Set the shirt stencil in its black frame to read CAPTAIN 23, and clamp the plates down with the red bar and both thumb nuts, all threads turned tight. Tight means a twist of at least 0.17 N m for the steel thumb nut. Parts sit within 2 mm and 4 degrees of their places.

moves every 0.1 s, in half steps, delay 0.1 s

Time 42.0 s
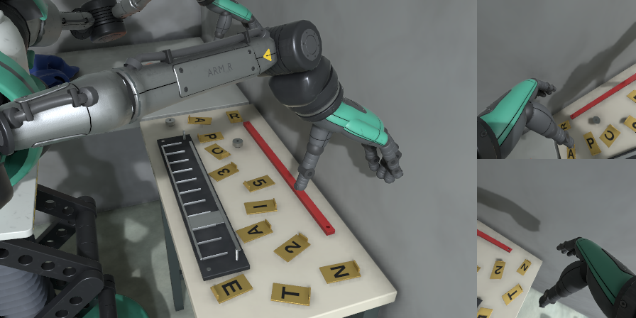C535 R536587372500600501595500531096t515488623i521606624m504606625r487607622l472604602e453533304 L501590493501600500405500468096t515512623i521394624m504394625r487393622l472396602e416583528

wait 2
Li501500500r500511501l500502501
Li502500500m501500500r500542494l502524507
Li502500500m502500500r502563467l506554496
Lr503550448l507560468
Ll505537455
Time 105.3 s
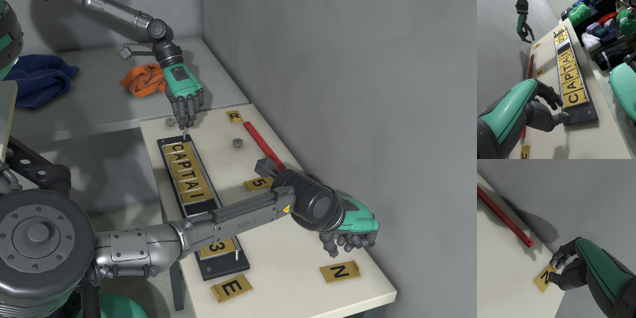C535 R548634384509599506589489545011t515534624i524560625m507560626r490540566l479539560e456571320 L467633489502600498444503583011t514466624i523440625m506440625r490459566l479461559e379557531

R536534498500550496500
R517524501499526497500
hold
hold
R499500502498500499500
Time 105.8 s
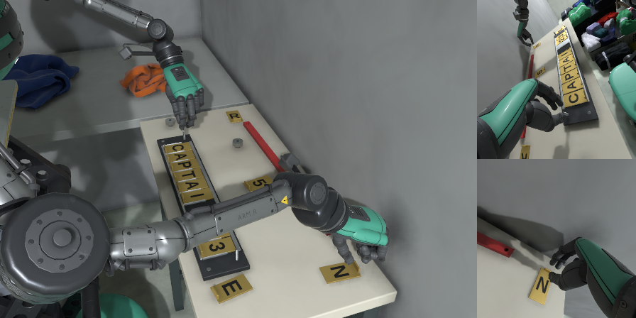C535 R553639383511599504597488523011t515534624i524560625m507560626r490540566l479539560e456577327 L467633489502600498444503583011t514466624i523440625m506440625r490459566l479461559e379557531

R499500502
hold
R500502500
R500512500
R500518500501500498500
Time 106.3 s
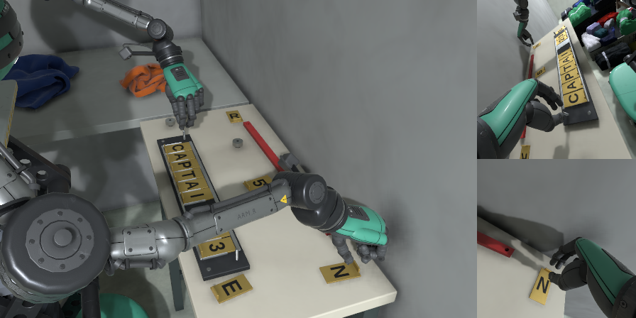C535 R553640383511599504597488523011t515534624i524560625m507560626r490540566l479539560e456577327 L467633489502600498444503583011t514466624i523440625m506440625r490459566l479461559e379557531

R500518500
R500514500
R500510500
R494506500
R480502496
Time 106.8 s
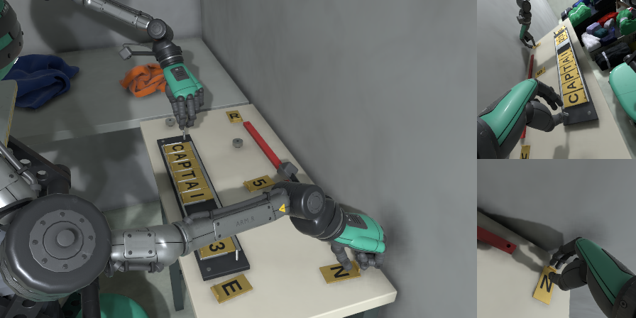C535 R552643383512599504597488523011t515534624i524560625m507560626r490540566l479539560e455578328 L467633489502600498444503583011t514466624i523440625m506440625r490459566l479461559e379557531

R473500493
R481500494
hold
hold
R504498502498502506500
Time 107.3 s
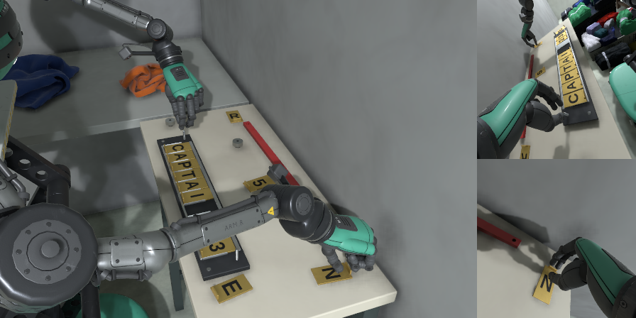C535 R549643382512599504597487523011t515534624i524560625m507560626r490540566l479539560e453578325 L467633489502600498444503583011t514466624i523440625m506440625r490459566l479461559e379557531

R506498500497502512500
R508498501496504514500
R508502501496502514500
R504504502498502510500
R502504501
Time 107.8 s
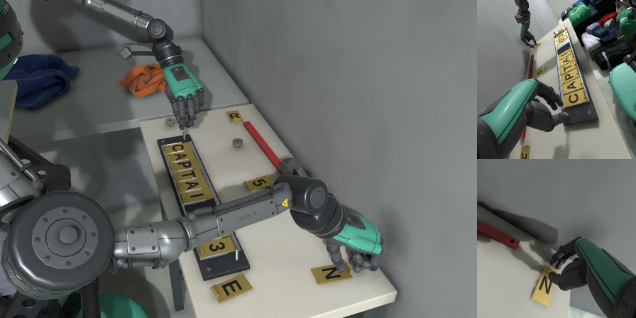C535 R550643383502600502598498521011t515534624i524560625m507560626r490540566l479539560e457577329 L467633489502600498444503583011t514466624i523440625m506440625r490459566l479461559e379557531

hold
hold
Rt501503500i500498500m500497500
Rt500505500i500496500m500494500
Ri500496500
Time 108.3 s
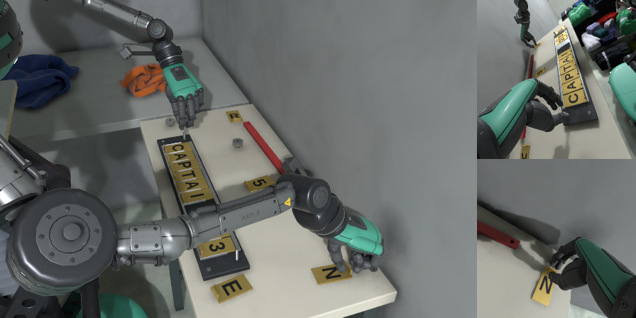C535 R550644383501600501598498521007t515536624i524558625m507557626r490540566l479539560e457577329 L467633489502600498444503583011t514466624i523440625m506440625r490459566l479461559e379557531

Rt500505500i500495500
Rt500505500i500495500m500500499
Rt500505500
Rt501506498i499497499m499495498l500500499
Rt501512495i498494497m499492497r500500497l500500497
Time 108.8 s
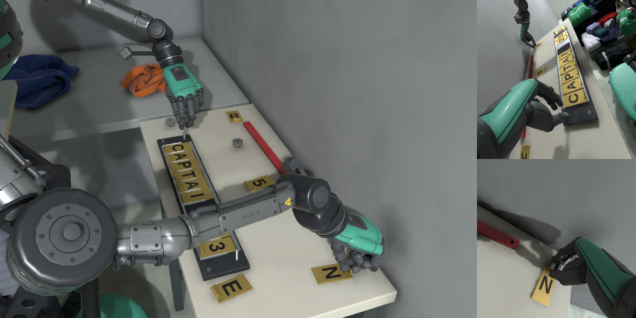C535 R550644383501600501598498521000t515540625i524554626m506555625r490540566l479539559e457577329 L467633489502600498444503583011t514466624i523440625m506440625r490459566l479461559e379557531

R500498500t502516493i498492496m499490496
R500480500t502516493m500492496r500500497l501500497
R497458501500496500500t502517493i498492497m500491496r500500497l501501498
R486440507500482500500l501501498
R470440514500462500500r500500497l500500498
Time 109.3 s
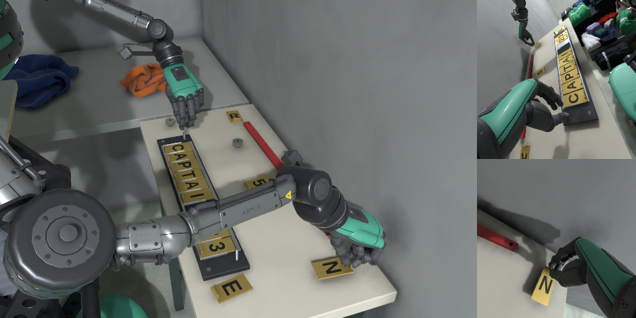C535 R549637383501600501597498526000t515540624i524553625m507553625r490540561l479540555e457575326 L467633489502600498444503583011t514466624i523440625m506440625r490459566l479461559e379557531

R453460524499440502500
R440484529498424504500r500500497l500500498
R432498534498414504500
R426500536499408502500
R424500538499406502500r499501498l500501499
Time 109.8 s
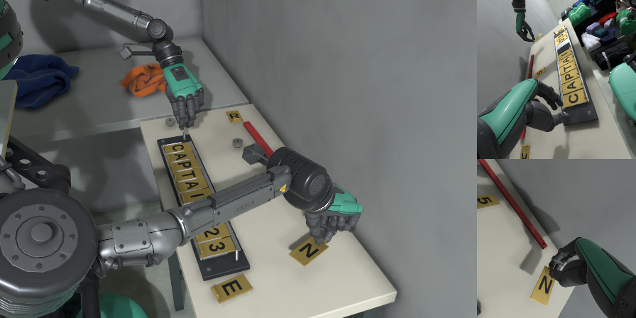C535 R534632390500600500561500579000t515540624i524553625m508553625r491540558l479540553e457569318 L467633489502600498444503583011t514466624i523440625m506440625r490459566l479461559e379557531

R424500538498406504500
R425500540498406504500
R425500540498404504500m498492496r500502499l500501499
R425500540499404502500
R423500539499406502500
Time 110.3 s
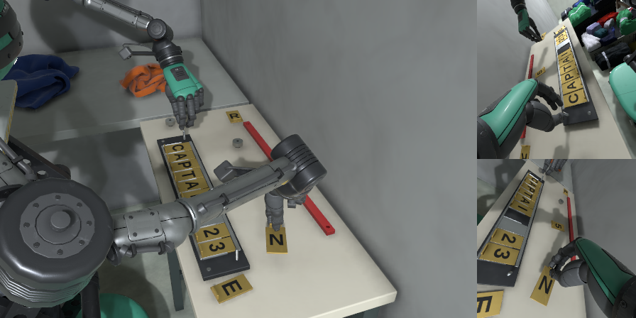C535 R515632400501600498483502599000t515540624i524553625m507553625r490542556l478542551e460570323 L467633489502600498444503583011t514466624i523440625m506440625r490459566l479461559e379557531

R423500539497406501500
R424500538497404501500
R424498538498404499500e527502555
R423500539498406499500e526500556
R423498539498406499500
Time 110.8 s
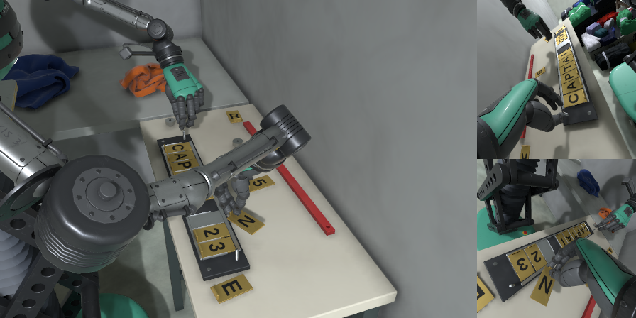C535 R495632409504600498416504554000t515540624i524553625m506553625r490543556l478542551e466571336 L467633489502600498444503583011t514466624i523440625m506440625r490459566l479461559e379557531

R424498538498406499500
R426498536498408499500
R432504534498416499500
R443522528500430500500
R457540519500448500500
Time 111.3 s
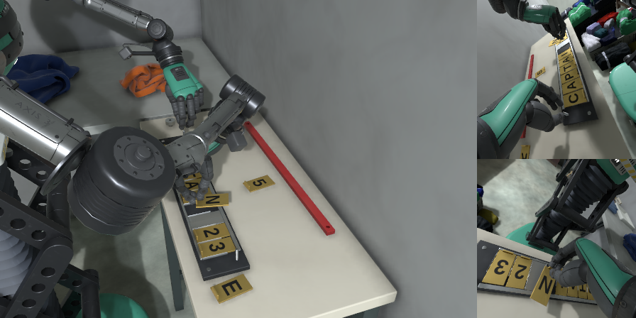C535 R478634418506600501402506482000t515540624i524553625m506553625r490543556l478542551e469572350 L467633489502600498444503583011t514466624i523440625m506440625r490459566l479461559e379557531

R476532510500470500500
hold
hold
R500500500
hold
R499502502499498502500
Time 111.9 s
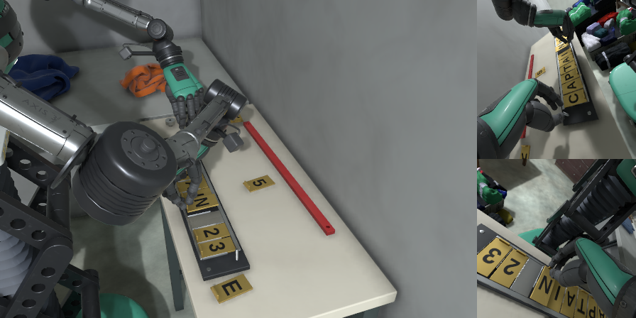C535 R475638419505600502405506469000t515540624i524553625m506553625r490543556l478542551e468574354 L467633489502600498444503583011t514466624i523440625m506440625r490459566l479461559e379557531

R501504503501494503500
R501506503t501517494m499491496
R502506501
R501506498
R501508498499500502500
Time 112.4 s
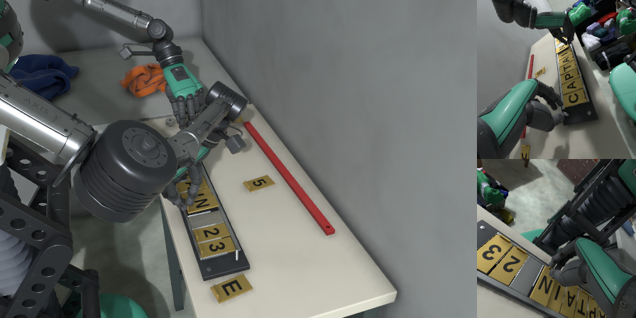C535 R475640420504600503406505466000t515540624i523553625m506553625r490543556l478542551e468574355 L467633489502600498444503583011t514466624i523440625m506440625r490459566l479461559e379557531

R500508500497500507500
R500506500495500511500
R500502500496500509500
R498502499498500506500
hold
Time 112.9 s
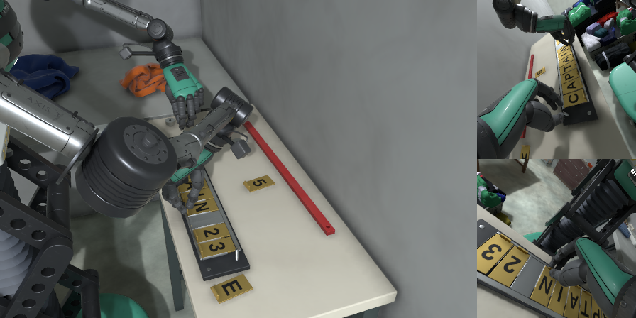C535 R475641420498600500406498466000t514540624i523553625m506553625r490543556l478542551e468574358 L467633489502600498444503583011t514466624i523440625m506440625r490459566l479461559e379557531

hold
Rt500513495i499495498m500494497 Lt501504500i500497500m500497500
Rt500504498i500498499m500498499 Lt501509500i500491500m500491500
Rt500499500i500501500m500501500 Lt500514500i500486500m500486500
Rt500499500i500502500 Lt500517500i500483500m500483500
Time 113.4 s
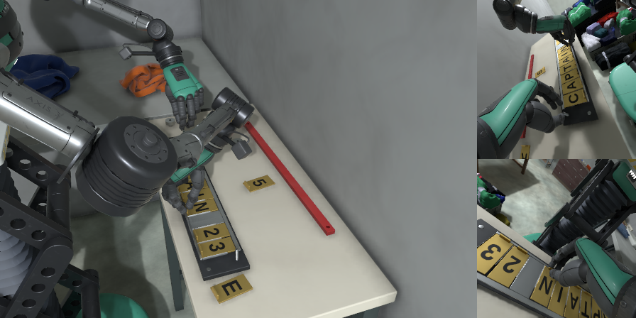C535 R475641420497600500406497466000t514539624i524553625m506553625r490543556l478542551e468574358 L467633489502600498444503583023t515472624i523434625m506434625r490459566l479461559e379557531

Rt500499500i500502500m500502500 Lt500514500i500486500m500486500
Rt500498500i500503500m500503500 Lt500509500
Rt500495500i500506500m500506500r500499501l500499501
Rt501488499i500511500m500511500r500497503
Rt501481499i500515500m500515500r500498506l501498505
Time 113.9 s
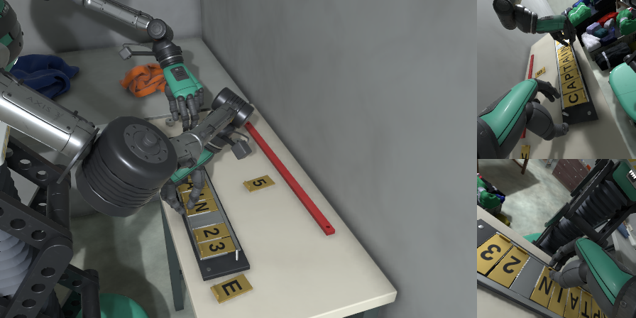C535 R474641420497600500406497466008t514535624i524559625m506558625r490542557l478541551e468574358 L467633489502600498444503583056t515488624i523418625m506418625r490459566l479461559e379557531

Rt501475498i500517500m500517500r500499504l501499504
Rt500476498i500516500m500517500r500500503
Rt500489500r500500502l501499503
Rt499499501r500500502
Rt500505502r500500502
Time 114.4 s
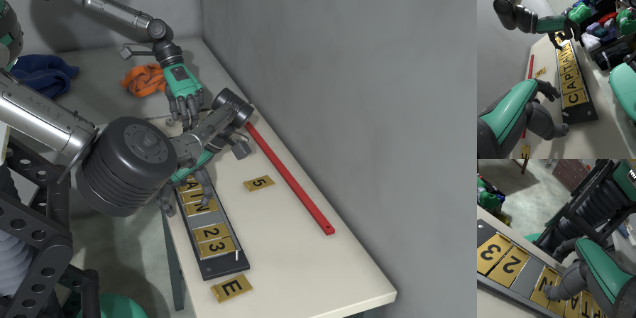C535 R475641420497600500406497466060t515507623i524581625m506582625r490540563l479539557e468574358 L467633489502600498444503583056t515489624i523418625m506418625r490459566l479461559e379557531

Rr500500502l500500502
Rr500500502
R500498500t500502500r500500502 L504500502500498500500
R500486500t500502500 L518500510500480500500
R503470499500504500500 L538500518500460500500
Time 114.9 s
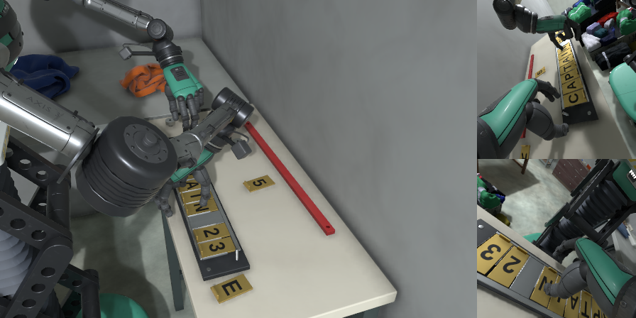C535 R474641420497600500406497466056t515511625i524582625m506582625r490540566l479539559e468574358 L467633489502600498443503582056t515489624i523418625m506418625r490459566l479461559e379557531

R517462496500520500500 L561500530500436500500
R531466493500540500500t500499500 L578500537502420501500
R548480490500562500500e504492460 L588500539503410499500e525534482
R557492487500578500500e500494454 L592500540503406499500e532552470
R566500486500590500500 L591500542501404498500
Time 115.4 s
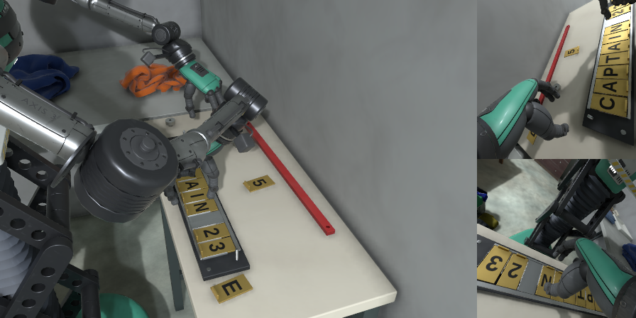C535 R482634418498600501400498498056t515511625i524582625m506582625r490540566l479539559e469572350 L485633498502600499405502532056t515489624i523418625m506418625r490459566l479461559e385563527

R571500486500598500500 L588500543501408498500
R572502484500600500500 L573518537503422499500
R574500483501600498500 L558538528503438499500
R573500485501600498500 L532534516503464499500
R573500485499602497500e478498443 L513516505503486499500
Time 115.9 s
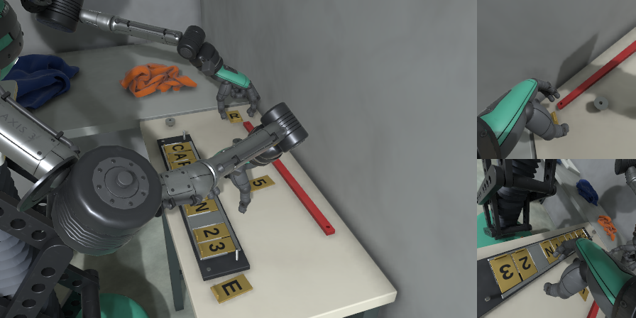C535 R500634415498600502433498575056t515511625i524582625m506582625r490540566l479539559e464573337 L503638507502600500406502466056t515489624i523418625m506418625r490459566l479461559e397575515

R572500484501602498500e480496448
R573500485501600498500
R573500487501600498500 L498500499
R573500487501600498500
R573500487501600498500
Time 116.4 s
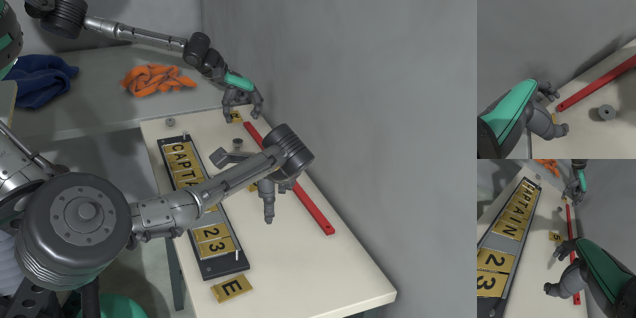C535 R519634411499600502517499599056t515511625i524582625m506582625r490540566l479539559e460573327 L504639507502600501407502464056t515489624i523418625m506418625r490459566l479461559e397576515

R573498487501600498500
R569498490501598498500
R565502490499592497500
R555520493499578497500
R541538495499560497500
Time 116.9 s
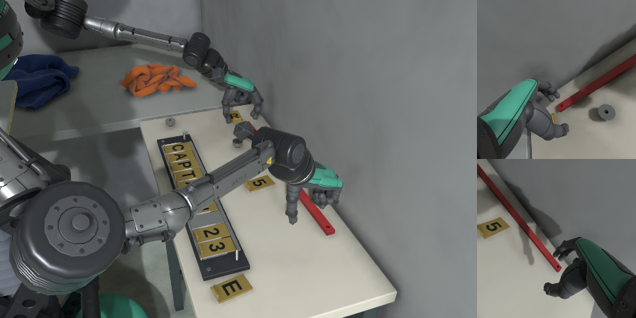C535 R537634407500600502585499553056t515511625i524582625m506582625r490540566l479539559e459578333 L504639507502600501407502464056t515489624i523418625m506418625r490459566l479461559e397576515

R523534497499534497500
hold
R500502500498502499500
R497500501498500499500
R499500502
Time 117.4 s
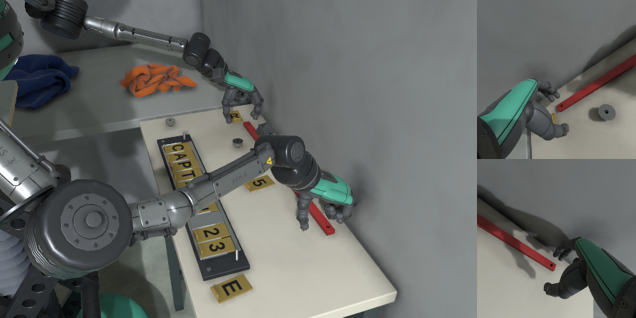C535 R541639407501600502594499534056t515511625i524582625m506582625r490540566l479539559e458580337 L504639507502600501407502464056t515489624i523418625m506418625r490459566l479461559e397576515

hold
hold
hold
R499508502 L501510498
R499518502 L502520496
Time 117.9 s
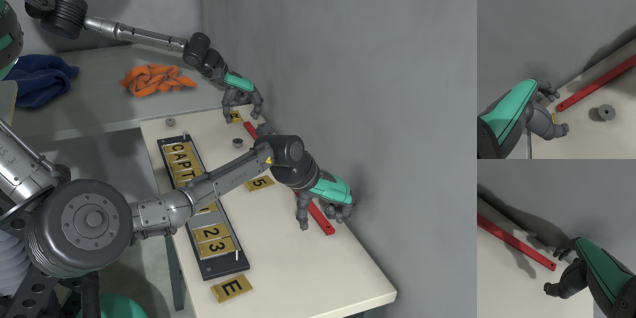C535 R541640407501600502594498534056t515511625i524582625m506582625r490540566l479539559e458580338 L504640507502600501407502464056t515489624i523418625m506418625r490459566l479461559e397576515

R499524502 L502526496
R500520500 L501522498
R500514500 L500516500
R498508499 L500508500
R497504501
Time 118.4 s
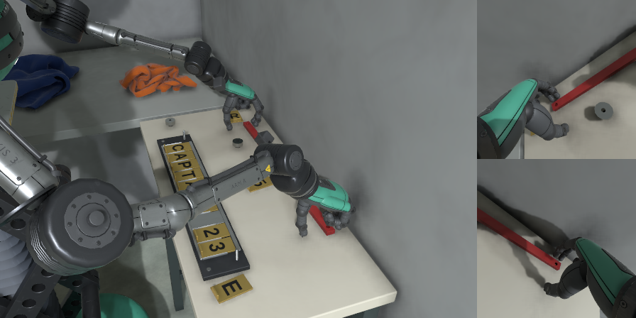C535 R541644407501600502594499534056t515511625i524582625m506582625r490540566l479539559e458581339 L504645507502600501407502464056t515489624i523418625m506418625r490459566l479461559e398577513

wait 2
Rt500501500 L500500500
Rt500503500i500497500m500497500 Lt500496500i500503500m500502500
Rt500505500i500495500m500495500 Lt500494500i500505500m500505500
Ri500495500 Lt500494500
Rt500505500i500495500m500495500 Lt500496500i500505500m500505500
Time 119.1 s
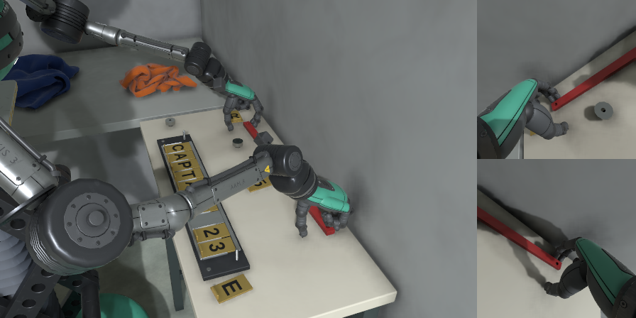C535 R541644407501600502594499534049t515514625i524578625m506578625r490540566l479539559e457582339 L504645507502600501407502464047t515484624i523422625m506422625r490459566l479461559e398577513

Rt500504500i500495500m500495500 Lt500496500i500505500m500505500
Rt500504500i500495500m500495500 Li500505500
Rt500505500i500496500m500495500 Lt500496500i500505500m500504500
Rt500505500i500496500m500495500 Lt500496500i500505500m500504500
Rt500505500i500496500m500495500 Lt500496500i500505500m500504500
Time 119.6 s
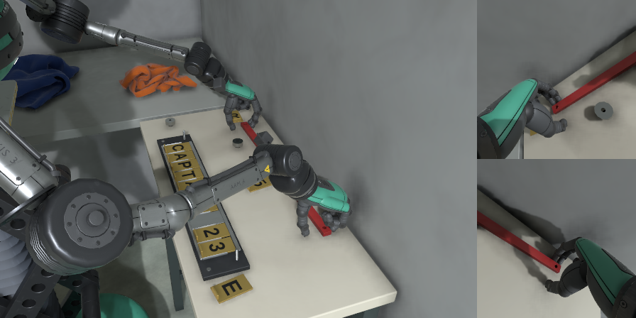C535 R541644407501600502594499534038t515518625i524571625m506571625r490540566l479539559e457582339 L504645507502600501407502464035t515478624i523429625m506428625r490459566l479461559e398577513

Rt500505500i500496500m500495500 Lt500496500i500505500m500504500
Rt500506500i500496500m500495500 Lt500496500i500505500m500504500
Rt500506500i500496500m500495500 Lt500496500i500505500m500504500
Rt500507499i500496500m500495500 Lt500496500i500506500m500504500
Rt500507499i500496500m500495500 Lt500496500i500506500m500504500
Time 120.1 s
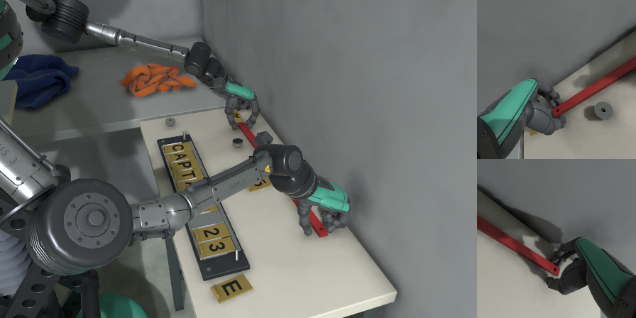C535 R541644407501600502594499534024t515525625i524565625m506563626r490540566l479539559e458581339 L504645507502600501407502464022t515473624i523437626m506435625r490459566l479461559e398577513

Rt500506500i500496500m500495500 Lt500496500i500506500m500504500
Rt500504500i500496500m500495500 Lt500496500i500506500m500504500
Rt500505500i500495500m500494500 Lt500501500i500501499m500504500
Rt500500499i500495500m500500499 Lt500501500m500505500
Ri500495500 Li500500499m500505500
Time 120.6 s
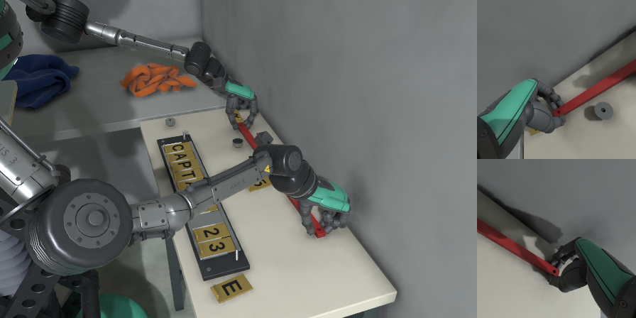C535 R541644407501600502594499534015t515528625i524559626m506558626r490540566l479539559e457582339 L504645507502600501407502464017t515472625i524441625m506441625r490459566l479461559e398577513

Rt501507498i500499499m500496498 Lt500496499i500501500m501500500
Rt501515497i499497498m500492498r500501498l500501498 Lt500489497i499504499m500502498r500500499l500500499
Rt502521495i498494497m500490497r500500497l501500497 Lt501483495i499507498m500504497r500500497l500500497
Ri498492497m499490496r500500497l501500497 Lt502481494i498509497m499508496
Rr500500497l501500497 Lt502483495r500500497l501499497
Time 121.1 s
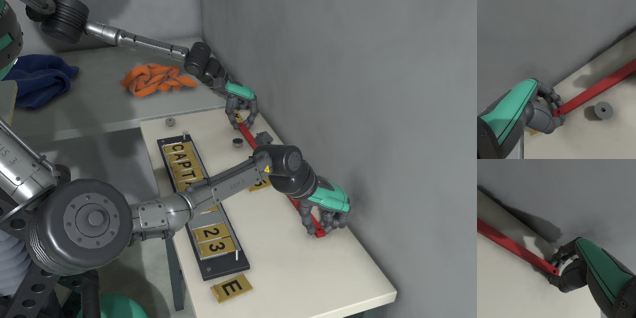C535 R541644407501600502594499534013t515530625i523558625m506558626r490540563l479539557e457582339 L504645507502600501407502464013t515469624i524441625m507441625r490459563l479461557e398577513

Rm499489495r500500497 Lr500500497
Rr500500497l500500498 Li499509497l501499498
Rr500500497l500500498 Lr500500497l500500498
hold
R501498498r500501497l500501498 L500498500r500499497l500500498
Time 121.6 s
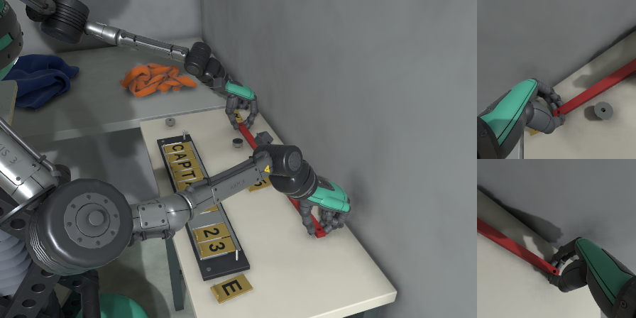C535 R541644407501600501594499534013t515530625i523558625m506558626r490540559l479539553e457582339 L504645507502600501407502464013t515470624i524442625m506441625r490459560l479460554e398577513

R501486498 L500484500
R498466499 L498466499
R486440492r499501499l500501499 L485440494t501483495r500499498l500499499
R468430484 L468430484e471474533
R446448473500502500500 L450446475499502502500
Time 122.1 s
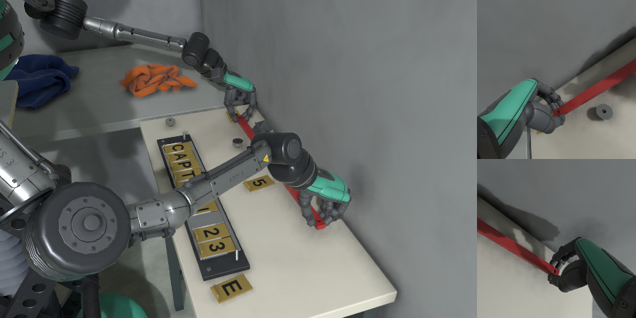C535 R538635406501600501594498534013t515530625i523558625m506558626r490541557l478541551e457580334 L501635506502600501407503464013t515469624i524442625m506441625r490458557l478459552e395574517

R431476467r500502499l500501499e469490435 L437476469
R422496463500502500500e461490432 L430496466499502502500
R418500462500502500500 L426500465500502500500
R417500461 L427500463
R417498461501502503500 L425498462500502500500
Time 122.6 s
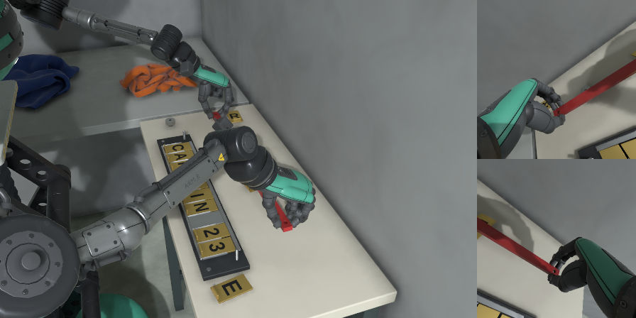C535 R519632397502600501595498532013t515530625i523558625m506558626r490543556l478542550e447577317 L484632497502600501406502466013t515469624i524442625m506441625r490458556l478459551e382572522

R420498462501502503500 L428498464499504502500
R426500465 L431500467
R438508472500502500500 L444508472
R453512478i499493498m499488494 L459516479500502500500
R475510487499502502500 L479514489
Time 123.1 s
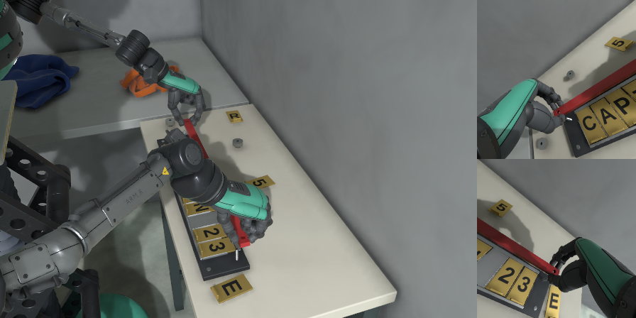C535 R502633389502600501595498531013t515530625i523558625m506558626r490543556l478542550e438571305 L469633489502600501405502468013t515470624i524442625m506441625r490458556l478459551e372569524

R491504496
L500498500
hold
hold
R502502501 L502502501
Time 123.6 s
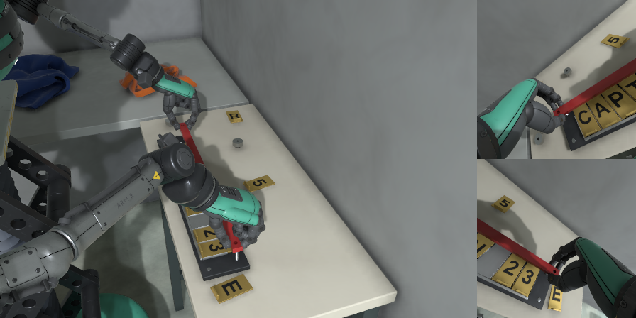C535 R501634388501600501595499531013t514530625i524558625m505558626r490543556l478542550e437571305 L468634489502600501405502468013t515470624i524442625m506441625r490458556l478459551e372569524

R506504502 L504504502
R506506502 L504506502
R502508501 L502506501
R498510499 L500508500
R498508499 L498508499
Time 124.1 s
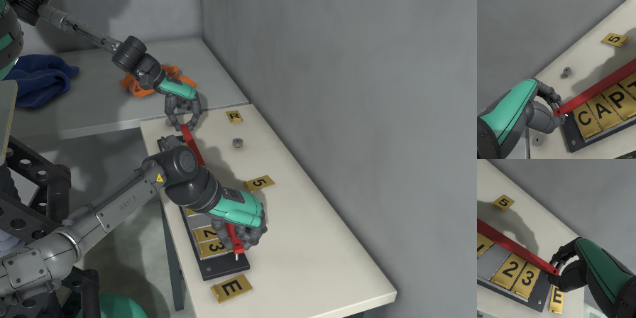C535 R501636388501600501595499531013t514530625i524558625m505558626r490543556l478542550e437572306 L468636489502600501405502468013t515469624i524442625m506441625r490458556l478459551e372570524

R500504500 L498506499
hold
hold
hold
R500508500 L500506500
R498516499 L500514500
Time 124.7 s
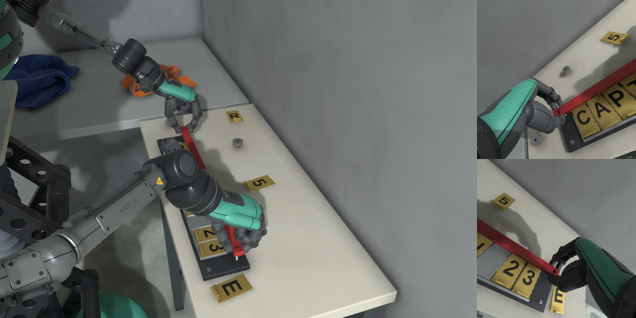C535 R502637388501600501595499531013t514530625i524558625m505558626r490543556l478542550e437573306 L468637489502600501405502468013t515469624i524442625m506441625r490458556l478459551e372570523

R497520501 L498520499
R500516500 L498518499
R500512500e504500502 L498514499
R500508500 L500508500
R500504500 L500504500
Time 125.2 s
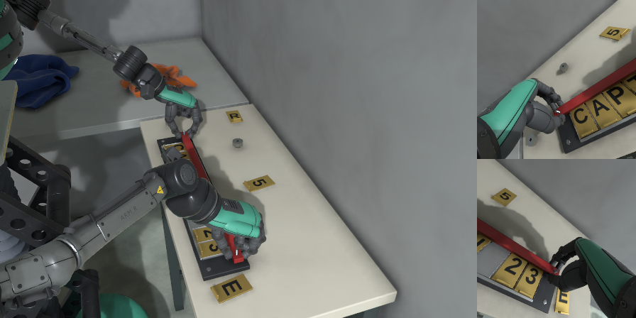C535 R501641388501600501595499530013t514530625i524558625m505558626r490543556l478542550e437574307 L468641489502600501405502468013t515469624i524442625m506441625r490458556l478459551e372572522

Rt501518494m500487493 Lt502484495i498510496r500499499l500500499
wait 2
Rt501510498i499497499m500494497 Lt501492498i499505499m500504499
Rt500501500i500501500m499500500 Lt500499500i500500501m500499500r500501500l500500501
Rt500499500m500501500 Lt500501500i500499500
Rt500499500i500502500m500502500 Lt500501500i500498500m500498500
Rt500498500i500502500m500502500 Lt500502500i500498500m500498500
Rt500498500i500503500m500503500 Lt500502500i500497500m500497500
Rt501493500i500509500m500510500r500498504l500498503 Lt500508500i500490500m500491500r500502502l501501502
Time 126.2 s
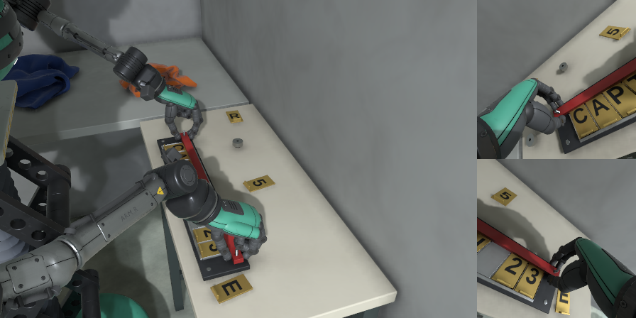C535 R501642388501600501595499530018t514527625i523560625m505560626r490543556l478542550e437574307 L468642489502600501405502468019t515472624i524439626m506439625r490458556l478459551e372572522

R500500500t501493500i500511500m500512500r500499503l500499503 L500500500t500507500i500489500m500490500r500501506l501501503
Rt501496500r500498507l501498506 Lt500504500m500492500r500501505
Rm501504500r500500504l501499503 Ll501501506
Rr500500504l500500502 Lr500500502
Rr500500502l500500502 Lr500500502
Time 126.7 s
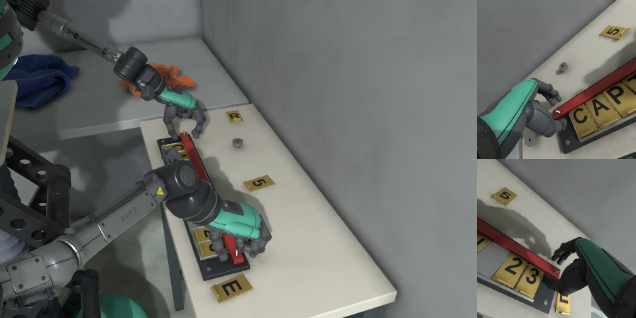C535 R501642388501600501595499530036t515521625i524572625m506572626r490541562l479540556e437574307 L468642489502600501405502468036t515479625i524428626m506428625r490460561l479460557e372572522

R500490500r500500502 L500492500r500500502
R500476500 L500476500r500500502
R502464512500496500500r500499501l500500502 L496464509500496500500r500500502
R500462532500492500500r500499501 L486458522500492500500r500500502
R500470556500488500500r500499501 L476468542500486500500
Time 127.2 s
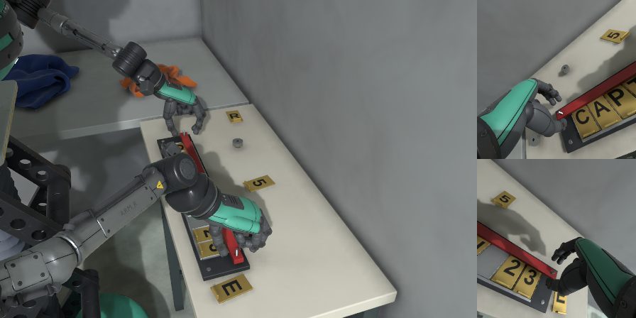C535 R501637390501600501595499532036t515521625i524572625m506572626r490541565l478539559e438573307 L467637490502600501406502466036t515479625i524428626m506428625r490460565l479461559e371569524

R499484580500482500500 L466484560500480500500e474450526
R499494595500478500500 L460496570500478500500
R498498603500476500500 L459500572499476502500
R499500606501474498500 L463512563497478501500
R499500606501474498500 L470530550500482500500
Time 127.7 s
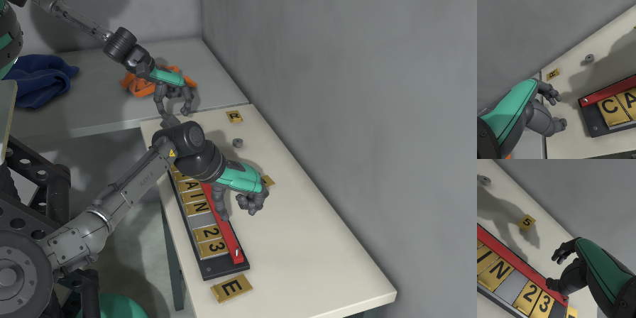C535 R501634412501600501588499548036t515521625i524572625m506572626r490540566l478540559e445583323 L459633506502600501413502450036t515479625i524428626m506428625r490460566l479461559e363557530

R499498606502474501500 L479534535500488500500
R499498606502476501500 L489522515
R499498606500476500500e534508579
R499500606501474498500
R500498604501474498500 L500498500
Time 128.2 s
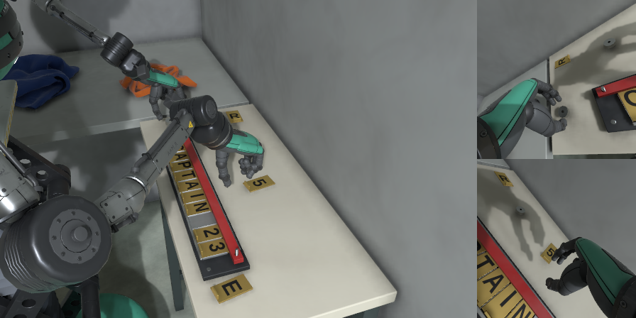C535 R501634439500600501575499566036t515521625i524572625m506572626r490540566l478540559e453586344 L455639511502600501417502444036t515479625i524428626m506428625r490460566l479461559e362556530

R500498604502476501500
R499498606502476501500
R499498606503474499500
R499500601501476498500
R500500598501478498500
